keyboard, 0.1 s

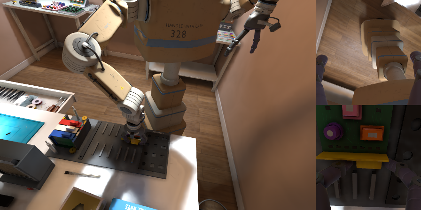R -46 657 360, 0 100 1, 99 0 -13, 48, tips 0 -33 146, 0 33 147. L 381 251 588, 0 100 0, -93 0 -38, 126, tips 0 75 146, 0 -74 147. Base. Camera 689, 8 72 69, 99 -11 0

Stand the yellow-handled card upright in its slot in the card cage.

R> x10
